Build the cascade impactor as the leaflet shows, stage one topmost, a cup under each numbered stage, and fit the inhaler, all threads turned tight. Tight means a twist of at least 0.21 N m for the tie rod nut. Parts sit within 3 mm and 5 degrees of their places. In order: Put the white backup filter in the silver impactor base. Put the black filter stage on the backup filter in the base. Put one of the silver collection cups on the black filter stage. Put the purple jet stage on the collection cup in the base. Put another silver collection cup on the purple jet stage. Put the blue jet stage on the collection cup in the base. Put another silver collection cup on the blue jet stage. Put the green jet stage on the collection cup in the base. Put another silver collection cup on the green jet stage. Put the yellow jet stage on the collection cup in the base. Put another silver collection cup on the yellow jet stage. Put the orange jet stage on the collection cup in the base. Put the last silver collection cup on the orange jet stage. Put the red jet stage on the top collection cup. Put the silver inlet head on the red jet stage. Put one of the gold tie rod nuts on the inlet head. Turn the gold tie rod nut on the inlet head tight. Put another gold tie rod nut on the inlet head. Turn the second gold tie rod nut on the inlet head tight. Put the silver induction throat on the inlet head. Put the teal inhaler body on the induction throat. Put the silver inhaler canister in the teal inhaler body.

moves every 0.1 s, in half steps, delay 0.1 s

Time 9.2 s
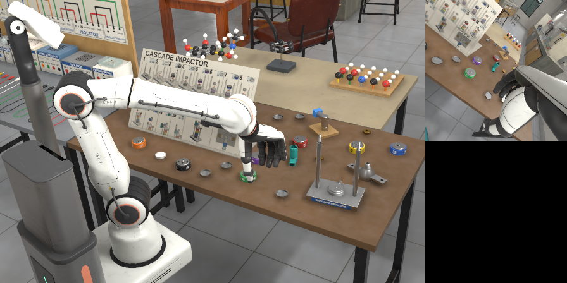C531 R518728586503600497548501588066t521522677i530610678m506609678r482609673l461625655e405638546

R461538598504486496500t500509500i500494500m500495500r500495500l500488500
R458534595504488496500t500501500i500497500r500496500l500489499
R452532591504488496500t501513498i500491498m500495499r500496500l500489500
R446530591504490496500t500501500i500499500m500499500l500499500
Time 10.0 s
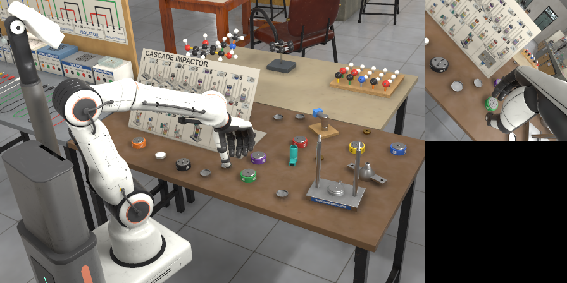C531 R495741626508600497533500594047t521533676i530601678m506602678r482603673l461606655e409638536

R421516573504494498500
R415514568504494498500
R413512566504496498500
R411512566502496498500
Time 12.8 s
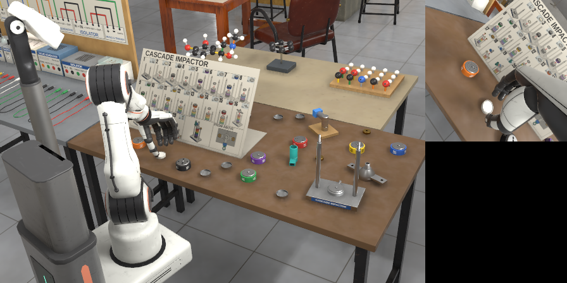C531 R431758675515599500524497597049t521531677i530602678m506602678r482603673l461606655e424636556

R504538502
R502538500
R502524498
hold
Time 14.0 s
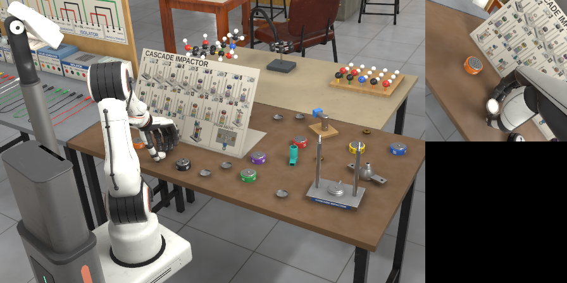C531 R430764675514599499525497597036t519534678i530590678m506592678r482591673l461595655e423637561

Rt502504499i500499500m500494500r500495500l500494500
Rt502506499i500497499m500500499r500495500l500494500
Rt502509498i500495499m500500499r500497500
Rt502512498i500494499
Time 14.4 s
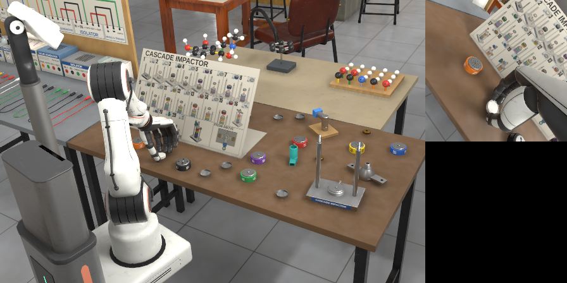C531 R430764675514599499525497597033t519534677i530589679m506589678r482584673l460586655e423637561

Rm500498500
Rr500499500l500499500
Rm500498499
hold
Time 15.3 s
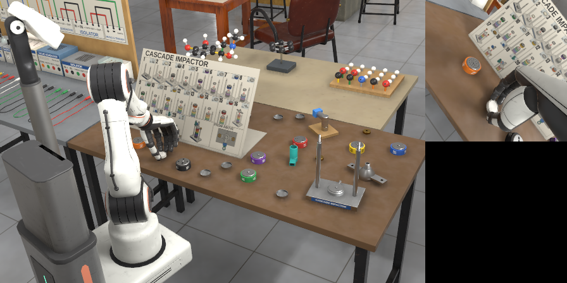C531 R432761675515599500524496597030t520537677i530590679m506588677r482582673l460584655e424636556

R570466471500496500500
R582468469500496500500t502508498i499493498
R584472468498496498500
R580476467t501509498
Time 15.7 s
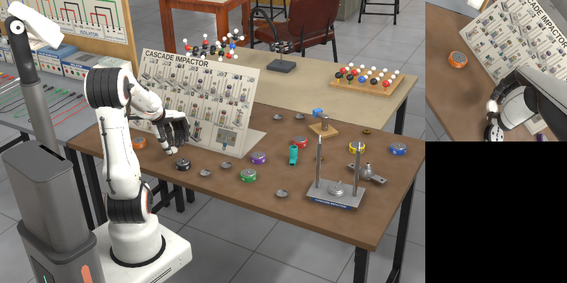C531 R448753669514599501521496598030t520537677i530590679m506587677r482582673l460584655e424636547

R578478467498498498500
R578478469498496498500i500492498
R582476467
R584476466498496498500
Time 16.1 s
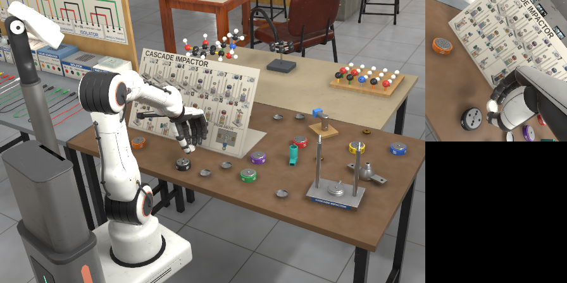C531 R467748661515599500519497598030t519537677i530590679m506587677r482582673l460584655e422636543

R587478464
R589480464498496498500
R584480468
R568484472498498498500
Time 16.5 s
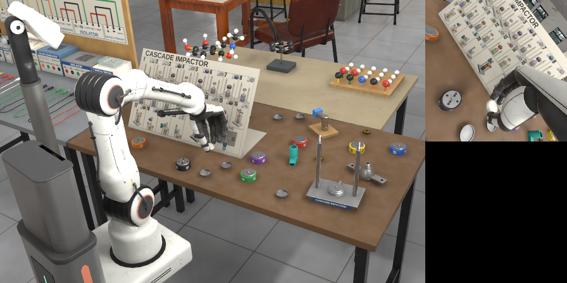C531 R484744654515599500516497599030t519537677i531590679m506587677r482582673l460584655e421636544

R545488481m500500501
R521496489
Rt502507499m500501501
Ri499493498
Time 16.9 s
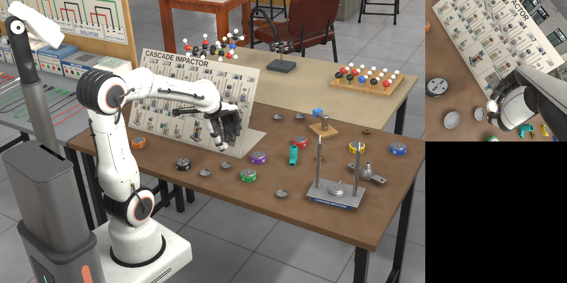C531 R492742651516599500516498599030t519537677i531590679m506587678r482582673l460584655e422636545

hold
Rt502506499m500500499
hold
Rt502507499m500499499
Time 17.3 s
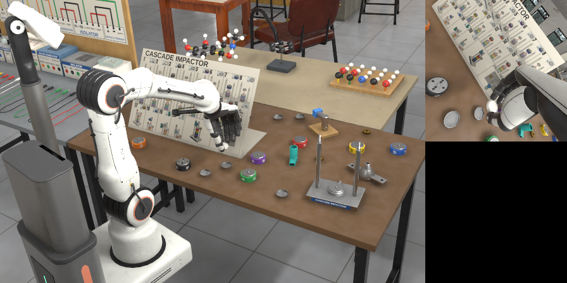C531 R492742651516599500516498599031t520537677i530590679m506588678r482582673l460584655e422636545

hold
hold
B500498500
B500488500
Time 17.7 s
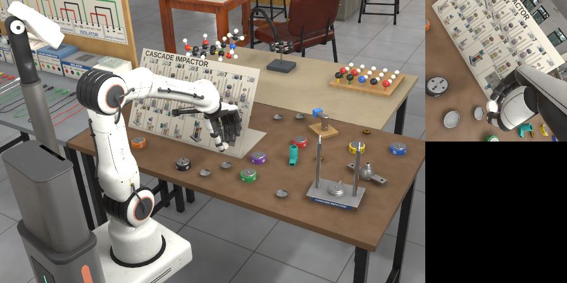C531 R492742651516599500516498599031t520536677i530589679m506587677r482582673l460584655e422636544

R500500498 B500473500
B500459500
Rm500500501 B500450501
R500498498t501507499 B500444501
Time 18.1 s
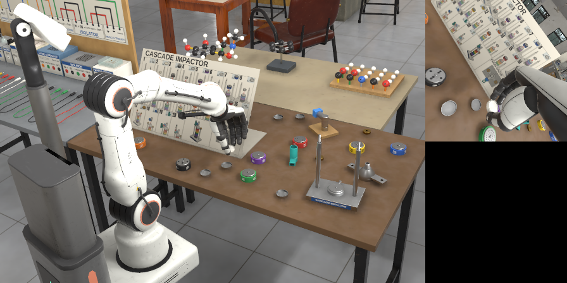C531 R501742642517599499516498599031t520536677i530589679m506587677r482582673l460584655e434636533

B500445500
B500447500
B501457500
B501470500
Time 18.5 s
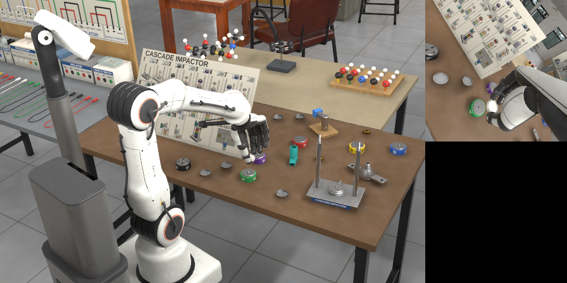C531 R518742625516599500516498599031t520536677i530589679m505588678r482582673l460584655e450636518

B500485500
hold
hold
hold
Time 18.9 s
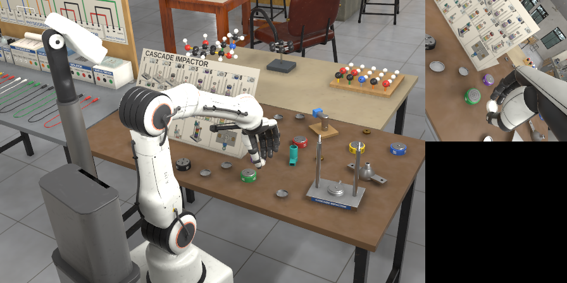C531 R522742621516599500516498599031t520536677i530589679m505587678r482582673l460584655e452636515

hold
R530488502
R562478506500498500500
R588470510500496500500
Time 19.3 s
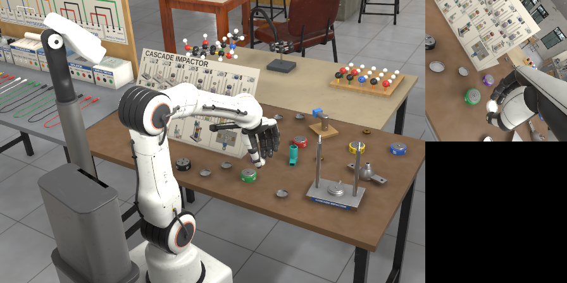C531 R526741622517599500515498599031t520536677i530589679m505587678r482582673l461584655e455636518

R598466511500496500500t501508498i499493498m500500499
R600464511500496500500t501509498i499492498
R602466509500496498500
R602466507500496498500
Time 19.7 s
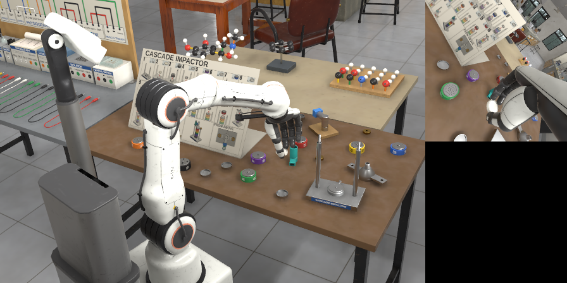C531 R547734625516599500512498599030t519537677i530589679m505588677r482582673l461584655e466637528

R602464503500496498500
R599466495500496498500
R597470484
R582482467500498498500
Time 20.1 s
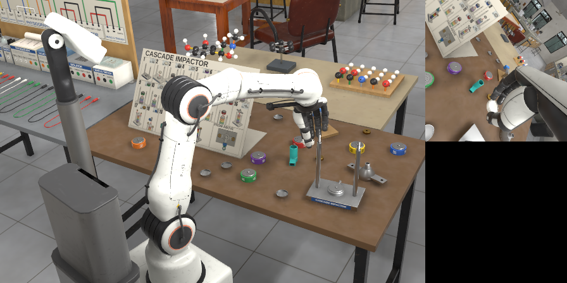C531 R569727625516599500508499600030t519537677i530590679m505588677r482582673l461584655e480641535

R567494450500498496500
R543514431500498496500
R523532419
R509552424498500498500t502507499
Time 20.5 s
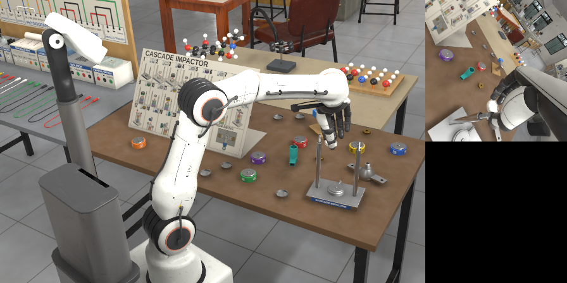C531 R582728612517599500506499600030t519537677i530590679m505588677r482582673l461584655e484642532

R502568438i500493498
R497574456
R496568470
R497560478
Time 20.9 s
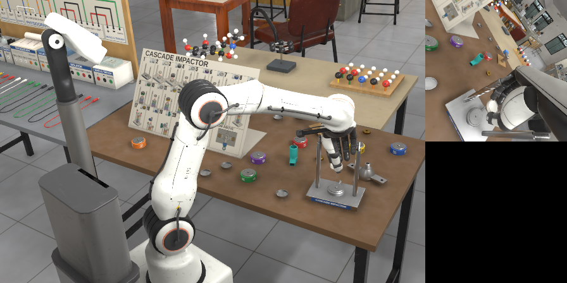C531 R583742600518598500506499600031t519536677i530589679m505588677r482582673l461584655e485642531

R497552484t502507499
R497528492
hold
R496498500
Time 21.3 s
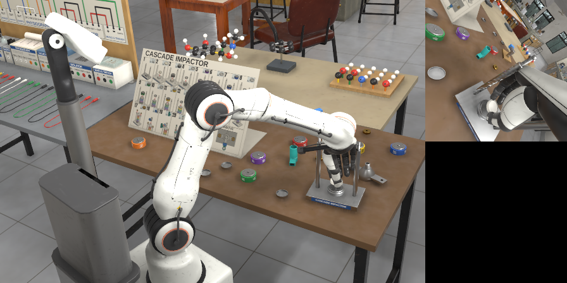C531 R583751598516599499507500600031t520536677i530589679m505588677r482582673l461584655e488643531

Rt502508499
R496500500t502509499i499492498m500499500
R496504498
R494510498498498496500
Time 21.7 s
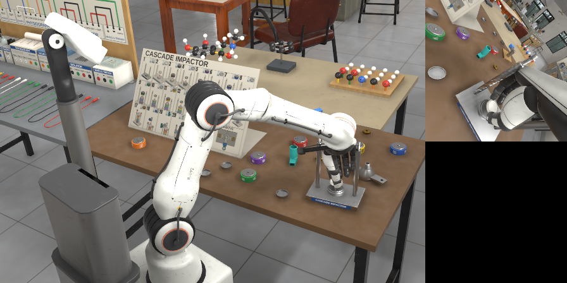C531 R583752597516599499507500600030t520537677i530589679m505587677r482582673l461584655e488643531

R494512498
R494510500500498496500
R496506500
R496506500
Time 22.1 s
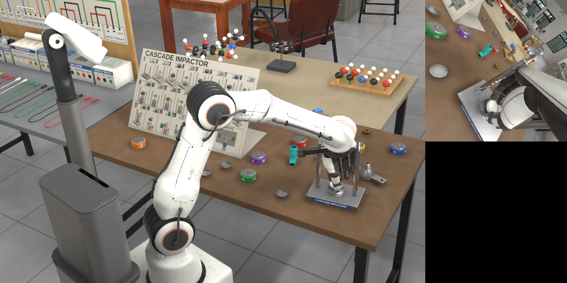C531 R583754597516599499506500600030t520537678i530589679m505587677r482582673l461584655e489644531

hold
R494502500
hold
hold
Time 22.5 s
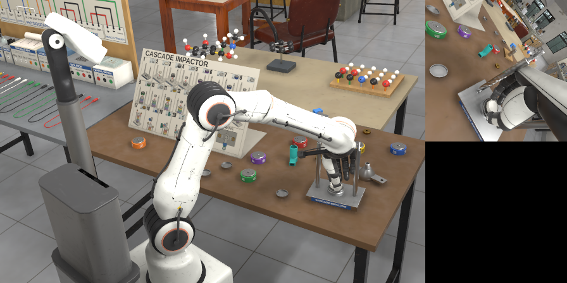C531 R583754597516599499506500600030t520537678i530589679m505587677r482582673l461584655e489644531

R496500500t501504499i500496499
R496498500t501500500i500499500
Rt500499500i500501500m500501500r500501500l500501500
R494492502t500498500i500502500m500502500r500502500l500502500
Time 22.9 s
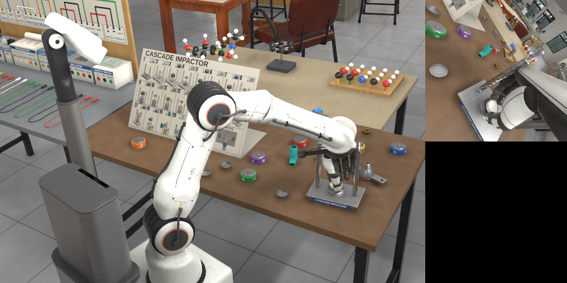C531 R583754597516599499506500600032t520535678i530590680m505587677r482582673l461585655e489644531

R494470504t500498500i500502500m500503500r500503500l500503500
R495442510t500497500i500503500m500504500r500504500l500504500
R497422518t501495499i500509499m500509500r500512500l501511500
R494418526t501499499i500507499r500512500l501512500
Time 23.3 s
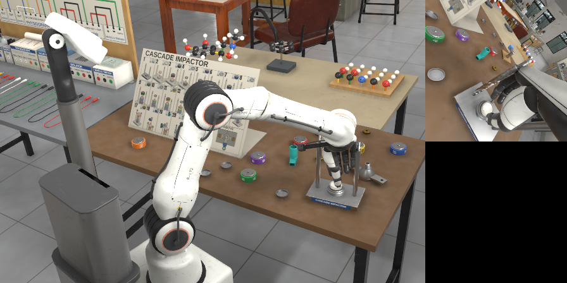C531 R583742600517599499506500600043t520531677i530597679m505595677r482591673l461593655e486642531

R496410530t501501499i500504499r500512500l500512500
R494404532500498498500t501503500
R488400529t501497500i500505500m500507501r500509500l500509500
R478400529500498500500t501492500i500510500m500510501r500510500l500511500
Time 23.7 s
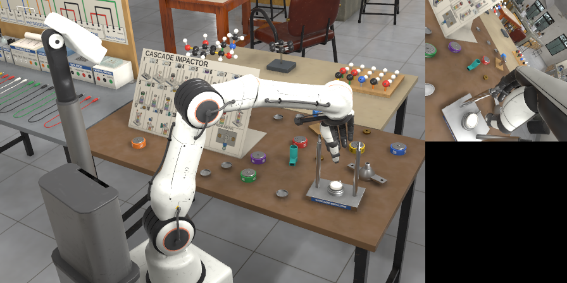C531 R581725606518598499505500600045t521533677i530599678m505599678r482600673l461603655e481641530

R466402530500498500500t500492500
R456416527500498500500
R438438530i500501500
R422466531
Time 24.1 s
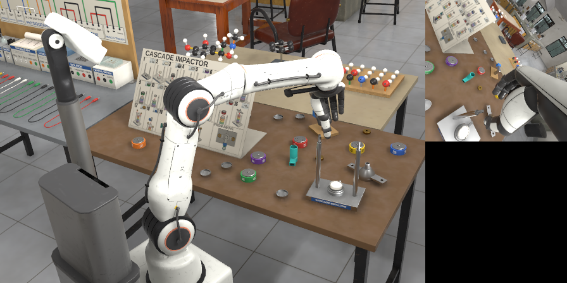C531 R569706614519598499504500600062t521525677i530608678m505608678r482608673l461612655e474638529

R412492530
R406508532
R400518531
R400524529500502502500
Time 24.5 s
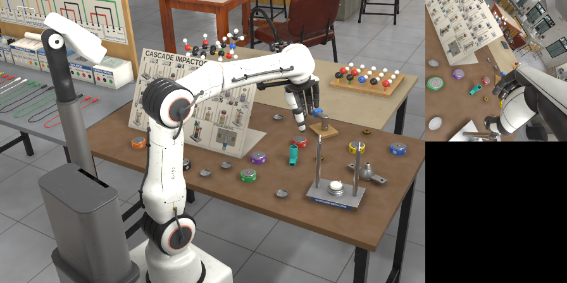C531 R552707620519598499504500600062t521525677i530608678m505608678r482608673l461612655e462636524

R400530529
R402530527
R404532526502500500500
R402534525502502500500
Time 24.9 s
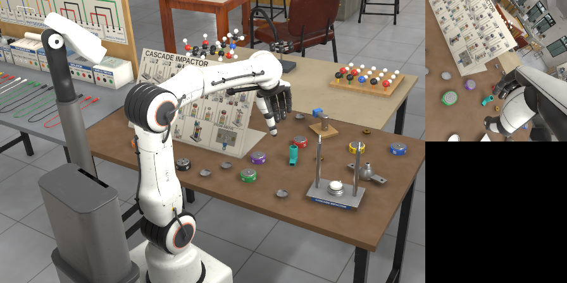C531 R530715627519598499505500600062t521525677i530608678m505608678r482608673l461612655e454636517

R404536526
R402538525
R404540524
R406540524502500502500
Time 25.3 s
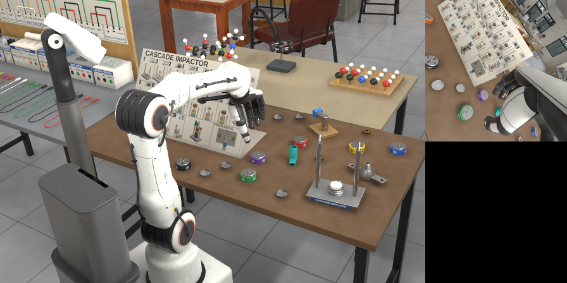C531 R506724633519598499507500600062t521525677i530608678m505608678r482608673l461612655e451636511

R406544526
R408544528
R408544530500500502500
R408542534
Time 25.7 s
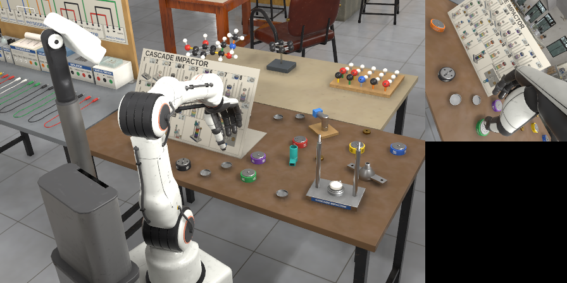C531 R488733639519598498507500600062t521525677i530608678m505608678r482608673l461612655e453636512

R409542536
R409544538
R413544536
R413544536
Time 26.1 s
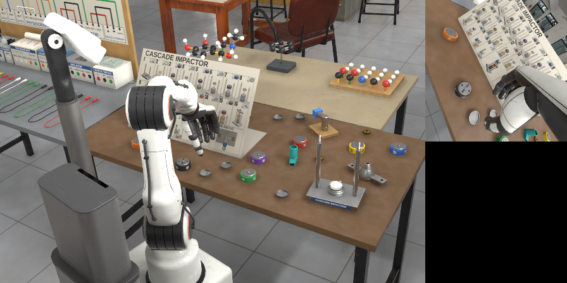C531 R468742648519598498507501600062t521525677i530608678m505608678r482608673l461612655e455636521

R419542535
R430540529
R459538517
R482538507
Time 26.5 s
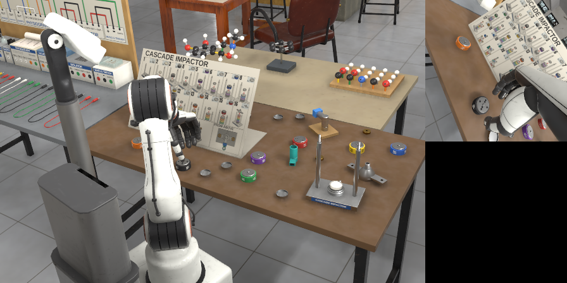C531 R453752654519598498507501600062t521525677i530608678m505608678r482608673l461612655e453637532

R498522500
hold
hold
hold
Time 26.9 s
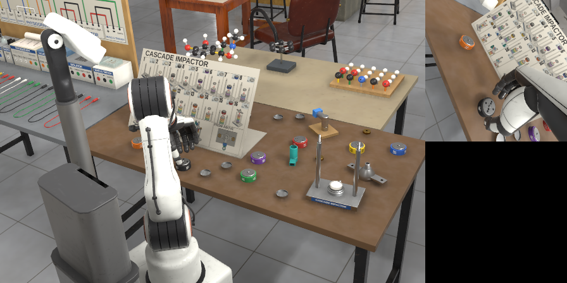C531 R453755654518598499507500600062t521525677i530608678m505608678r482608673l461612655e453637534

R500498500
hold
R502512500
R506538502
R506548502502500502500t500506500i500494500m500493500r500494500l500496500
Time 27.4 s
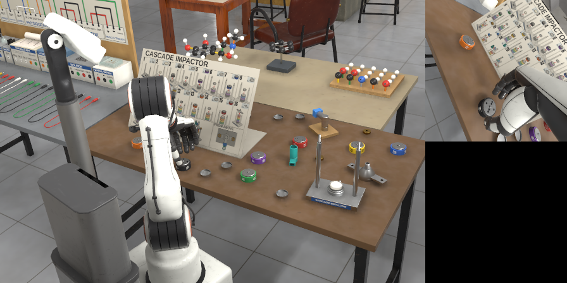C531 R453760655518598498507500600062t521525677i530608678m505608678r482608673l461612655e453638536

R504536500t500512500i500488500m500488500r500488500l500490500
R502518498t500513500i500487500m500487500r500488500l500490500
Rt500500499i500499499m500500499r500495500l500492500
R500502496t501505498i499499498m501501498
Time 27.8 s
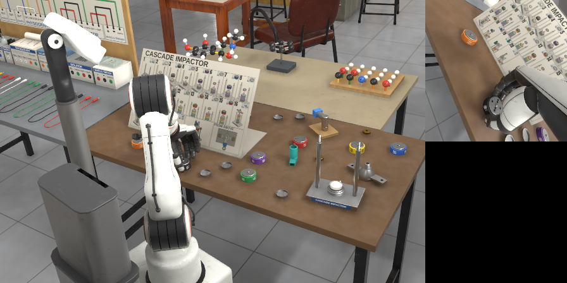C531 R453764656517598500507499600050t521529677i530601679m505600679r482597673l461602655e453638539

Rt501511497i499497498m501500498r500501500
Rt502514498i499494499m500497499
Rt501512498
Ri500492499m500495499r500499500
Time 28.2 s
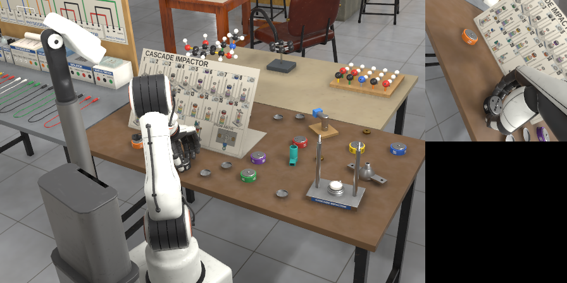C531 R453764655517598500507499600049t521532676i530603678m505602678r482598673l461600655e453638539

Rt501511498
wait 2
R504480498
R510460497
R537454492
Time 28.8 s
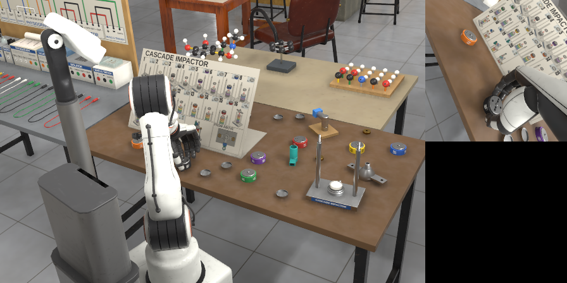C531 R454760655517598500507499600049t521532676i530602678m506601678r482597673l461600655e453638536

R565460488498500500500
R585464484
R596466480
R602470475
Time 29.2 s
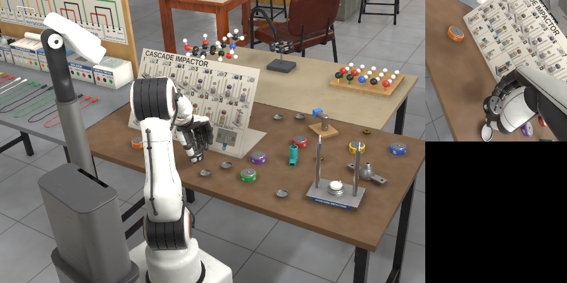C531 R472752652517599499507500600049t522531676i530602678m506601678r482597673l461600655e456637529

R604470473
R600470471
R602470471498502498500
R602470471
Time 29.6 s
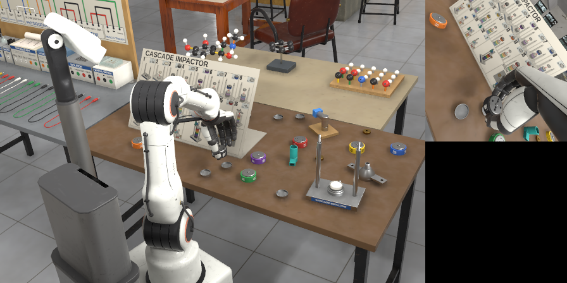C531 R494746646517599499507500600049t522531676i530602678m506601678r482597673l461600655e457636525

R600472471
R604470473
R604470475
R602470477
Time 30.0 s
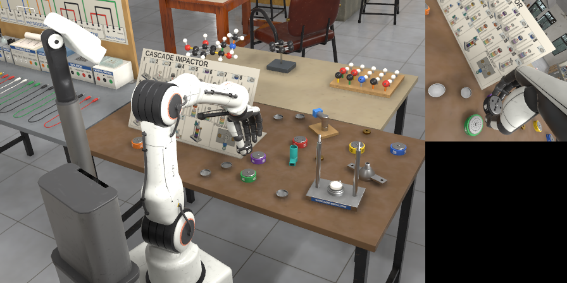C531 R517740640517599499507500600049t522531676i530602678m506601678r482597673l461600655e459636525

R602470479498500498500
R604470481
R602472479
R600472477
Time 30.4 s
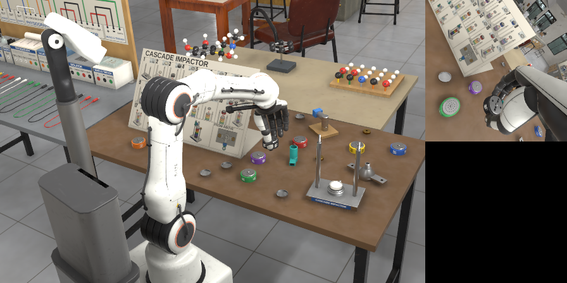C531 R539733636517599498507501600049t522531676i530602678m506601678r482597673l461600655e466637530

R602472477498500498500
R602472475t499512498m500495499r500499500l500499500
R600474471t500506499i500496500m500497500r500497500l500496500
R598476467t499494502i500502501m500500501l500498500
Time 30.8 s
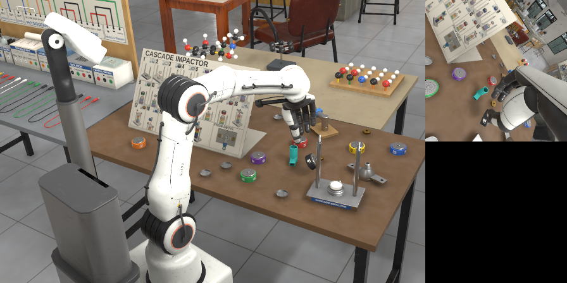C531 R562727630517598497507502600030t522543674i530594677m506596677r482596673l461599655e475640535

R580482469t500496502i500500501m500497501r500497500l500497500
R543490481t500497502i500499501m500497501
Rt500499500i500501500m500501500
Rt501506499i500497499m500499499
